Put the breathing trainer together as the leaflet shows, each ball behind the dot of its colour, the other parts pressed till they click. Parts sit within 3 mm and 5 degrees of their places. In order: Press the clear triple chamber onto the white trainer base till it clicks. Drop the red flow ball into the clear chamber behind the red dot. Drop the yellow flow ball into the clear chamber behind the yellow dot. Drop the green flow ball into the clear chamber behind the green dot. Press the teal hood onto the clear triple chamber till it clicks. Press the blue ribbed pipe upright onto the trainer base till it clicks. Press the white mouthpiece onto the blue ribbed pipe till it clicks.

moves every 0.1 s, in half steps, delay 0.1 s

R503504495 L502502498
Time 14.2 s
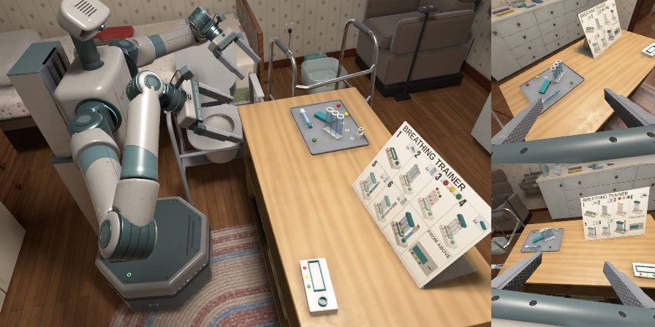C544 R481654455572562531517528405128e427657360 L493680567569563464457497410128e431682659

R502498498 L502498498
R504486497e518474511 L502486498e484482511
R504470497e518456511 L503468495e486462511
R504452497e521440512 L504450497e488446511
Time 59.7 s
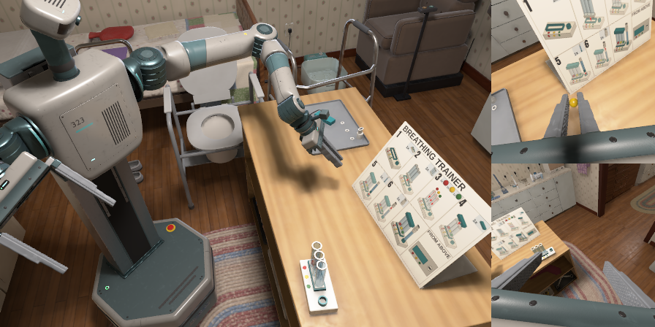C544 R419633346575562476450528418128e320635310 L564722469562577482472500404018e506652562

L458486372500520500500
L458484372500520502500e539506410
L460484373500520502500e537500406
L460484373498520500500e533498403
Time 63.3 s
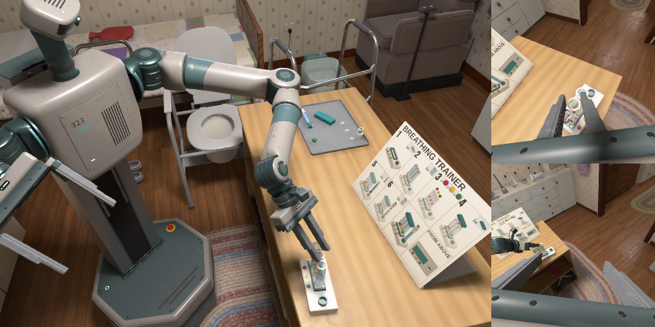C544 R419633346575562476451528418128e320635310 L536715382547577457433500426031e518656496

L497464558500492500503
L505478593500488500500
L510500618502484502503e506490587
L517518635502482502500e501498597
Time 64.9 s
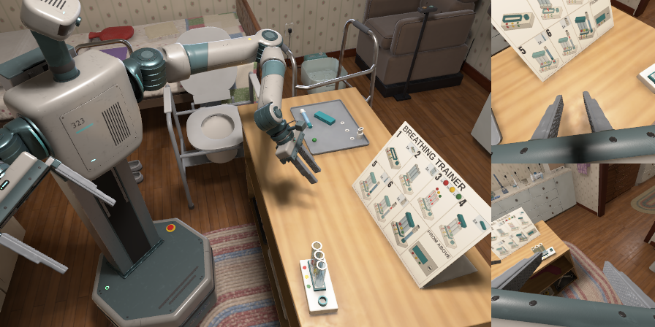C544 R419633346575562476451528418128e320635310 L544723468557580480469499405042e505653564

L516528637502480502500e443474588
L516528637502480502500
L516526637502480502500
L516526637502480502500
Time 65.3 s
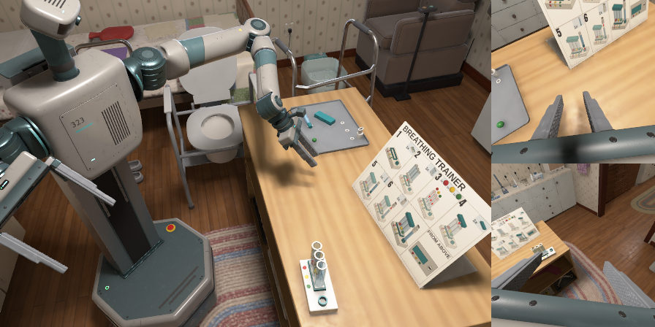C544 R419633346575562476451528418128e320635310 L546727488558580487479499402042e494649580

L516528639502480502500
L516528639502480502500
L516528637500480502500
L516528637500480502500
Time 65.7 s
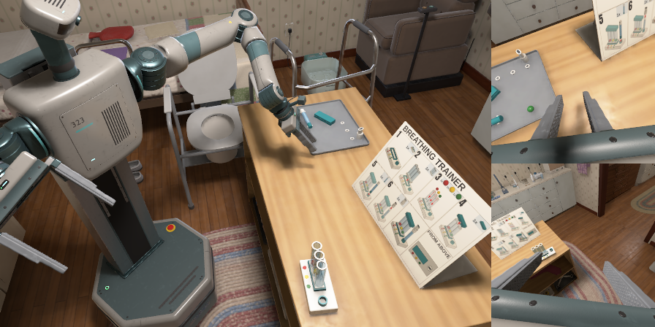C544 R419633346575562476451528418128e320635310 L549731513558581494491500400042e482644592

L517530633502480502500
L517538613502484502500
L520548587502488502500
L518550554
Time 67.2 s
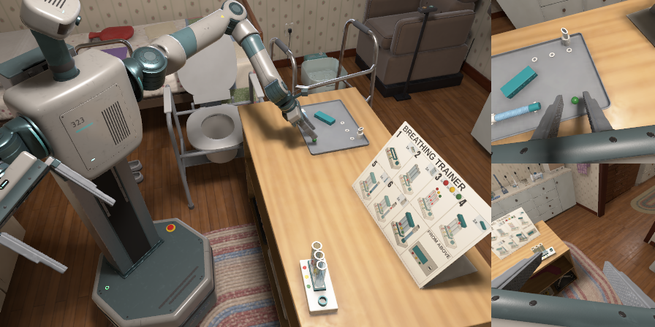C544 R419633346575562476451528418128e320635310 L554742539557582503504500400042e476642596

hold
hold
L504512498
L506520499
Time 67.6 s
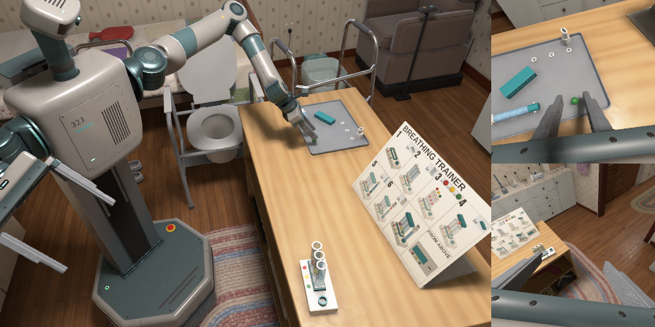C544 R419633346575562476451528418128e320635310 L554743539557582503504500400042e477642596

L512534499
L514542500
L514540500
L512532499
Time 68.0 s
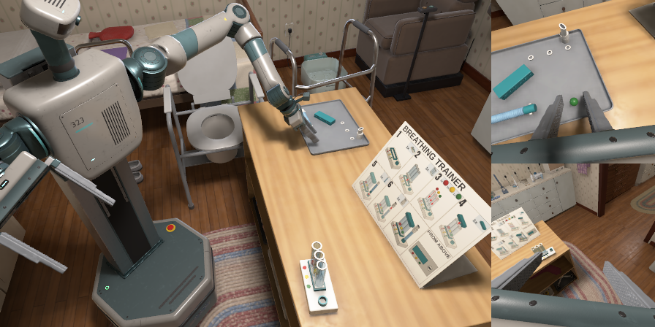C544 R419633346575562476451528418128e320635310 L556749539557582503504500400042e480644594

hold
hold
hold
L500506502500500502474
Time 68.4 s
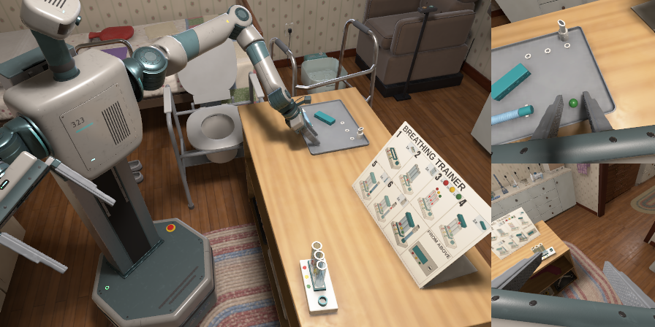C544 R419633346575562476451528418128e319635310 L557751539557582503504500400042e481645593

hold
hold
L502504500
L502502500
L502496500
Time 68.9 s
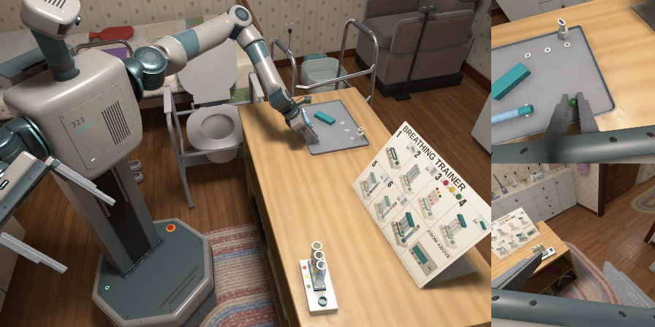C544 R419633346575562476451528418128e319635310 L556751539557582503504500400018e481645593

L502486500
L502472500
L502462500
L502464500
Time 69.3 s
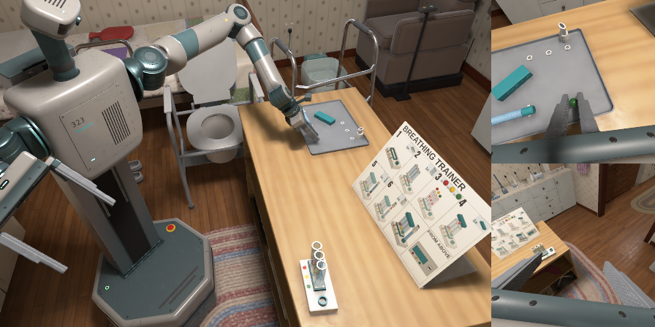C544 R419633346575562476451528418128e320635310 L557745539557582503504500400018e479643594

L502472500
hold
hold
hold
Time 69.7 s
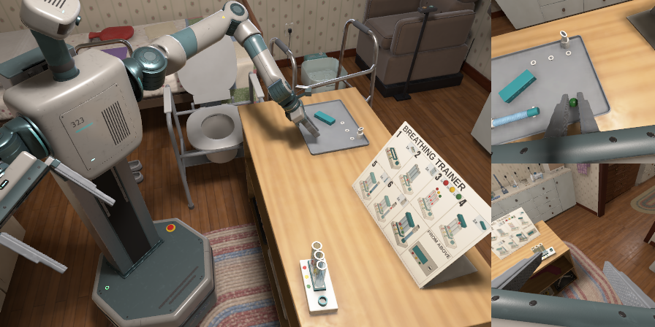C544 R419633346575562476451528418128e319635310 L557742539557582503504500400018e478642595

hold
L502494500
L500482496
L499468474500504500500
L496462447500506500500
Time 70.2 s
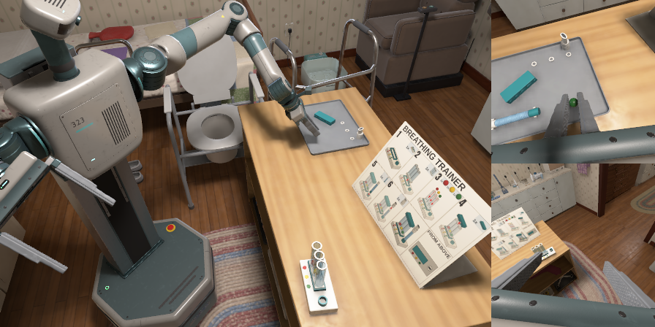C544 R419633346575562476451528418128e320635310 L556739538557582502504500400018e477641596

L492462412500512500500
L491466390500514500500
L488470378500516500500
L487470372500518500500
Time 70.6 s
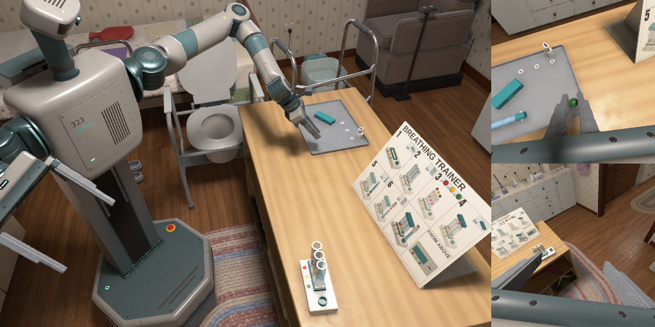C544 R419633346575562476450528418128e319635310 L554732520557582498496500400018e482644592

L487470372500518500500
L487468372500518500500e559518442
L487468372498518500500e560512434
L487468372498518500500
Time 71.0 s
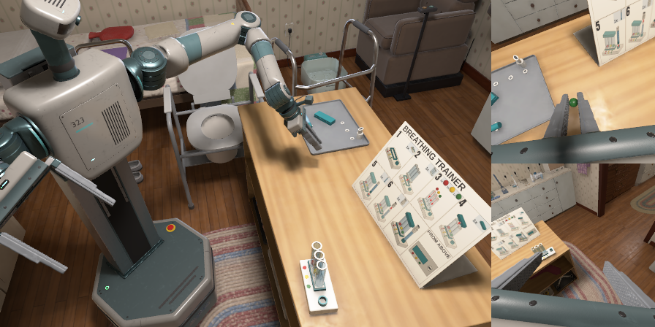C544 R419633346575562476451528418128e320635310 L552726497557582492485500401018e492648582

L485472373500518500500
L485474371500518500500
L485474371500518500500
L485476371500518500500
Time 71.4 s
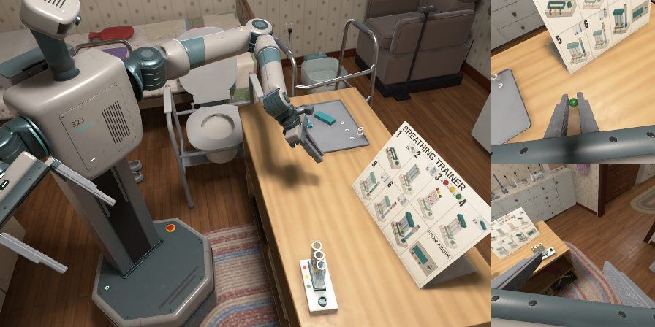C544 R419633346575562476450528418128e320635310 L549720475555582486475500403018e503650567

L483478371498518500500e552506401
L485480369498520500500e548504397
L485480369498520500500e545502394
L483484369500520500500e541502388
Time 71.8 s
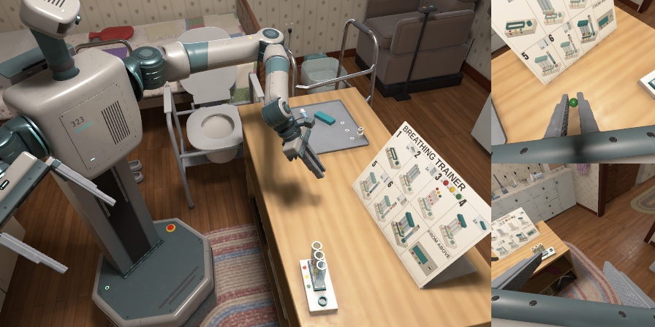C544 R419633346575562476450528418128e320635310 L546716449553582478462500407018e512652550

L483484369500518500500e537498390
L483486369500518500500e531498387
L483490371498518500500e525496388
L483490371498518500500e519498387
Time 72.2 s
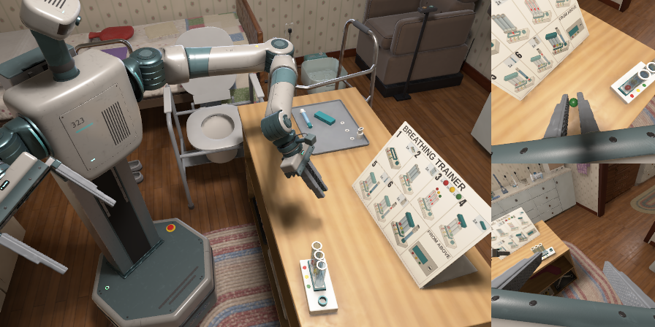C544 R419633346575562476450528418128e320635310 L544713428551582474454500411018e518652530

L483492371498518500500
L483492369498518500500
L483494369498520500500
L481492369498520500500
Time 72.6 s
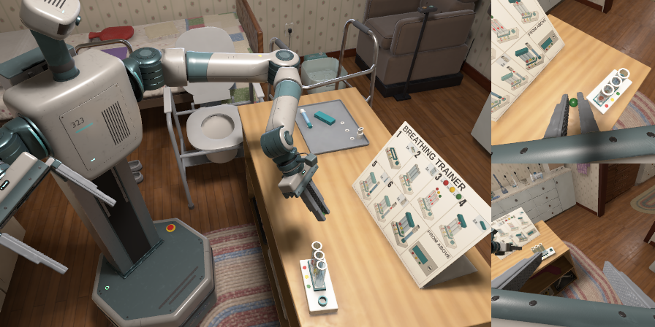C544 R419633346575562476450528418128e320635310 L541712405547582468444500417018e520653511

L481492369500518500500e494490382
L481494373500518500500
L485504387498516498500
L486516412498514500500
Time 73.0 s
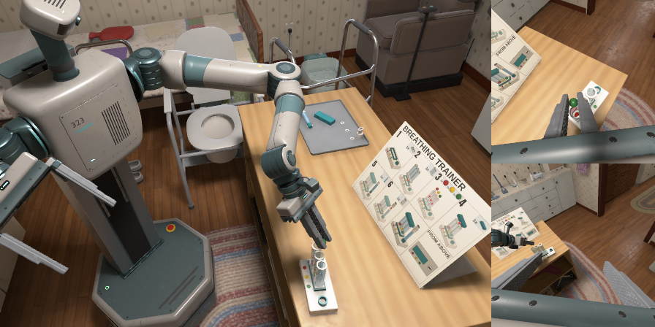C544 R419633346575562476450528418128e320635310 L537711380543582463435500424018e518652492

L492526445
L497528475
L499520494
hold
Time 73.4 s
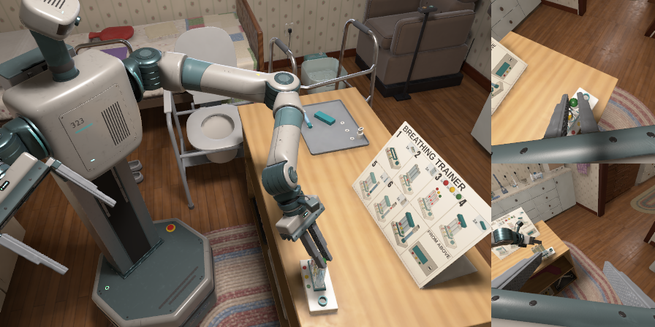C544 R419633346575562476450528418128e320635310 L537715375542582462433500426018e517655486

L500502502
hold
hold
hold
hold
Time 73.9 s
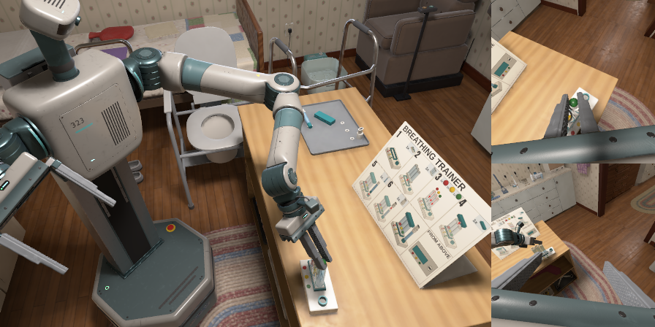C544 R419633346575562476451528418128e320635310 L537715374542582461433500426018e517655486

L498500504
L497498506
hold
hold
hold
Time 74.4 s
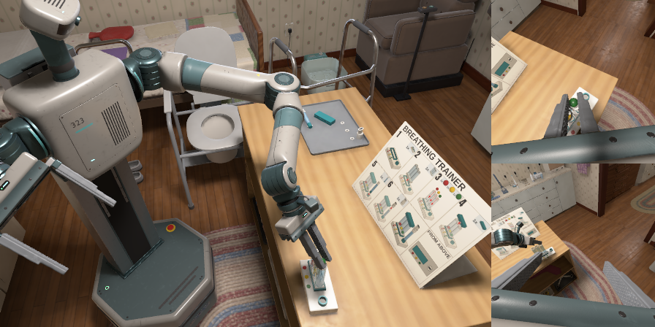C544 R419633346575562476451528418128e320635310 L536715375542582461433500426018e517655486

L500506502500500498500
L500510500500500498513
hold
hold
hold
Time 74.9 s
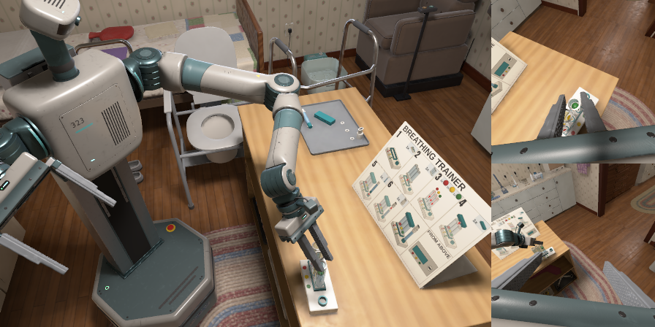C544 R419633346575562476451528418128e320635310 L537716375543582462433500426031e516655485

hold
L497490506
L497478512
L500464534500496500500
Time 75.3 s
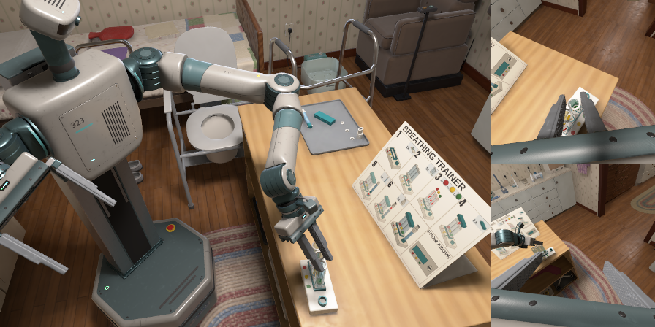C544 R419633346575562476451528418128e320635310 L536715375543582461433500426031e517655486

L505460563500488500522
L515474596500480500500e514476566
L520498621500474500535e514488586
L526516638500472500500e511496596
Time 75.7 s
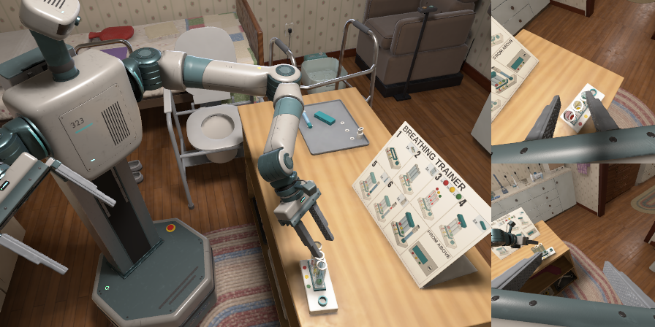C544 R419633346575562476451528418128e320635310 L538710389546582466440500420075e519652497

L526522642500470500522
L528522642502470500500
L526522642502470502522
L526520640500470502500
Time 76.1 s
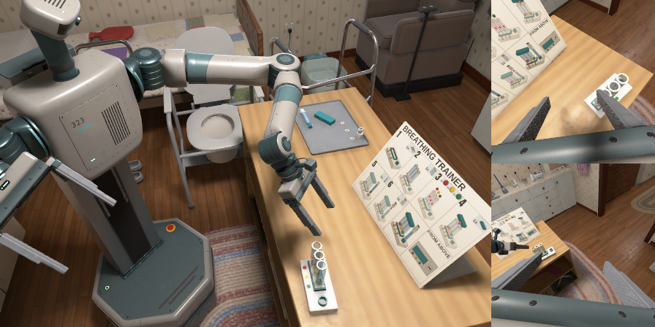C544 R419633346575562476451528418128e320635310 L543713414552582475456500410119e519653515

L526522642500470500500e490498602
L526522642500470500500
L526522642502470500500
L526522642502470500500
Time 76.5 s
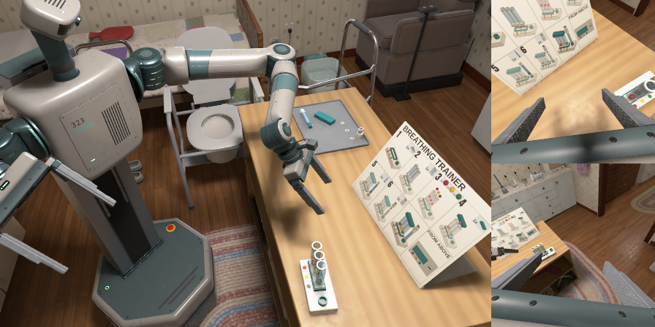C544 R419633346575562476451528418128e320635310 L547717438555582484472500404119e517654534

L526522642502470500500
L526522644500470500500e469492595
L526522644500470500500e465490593
L526522642500470500500e464486588
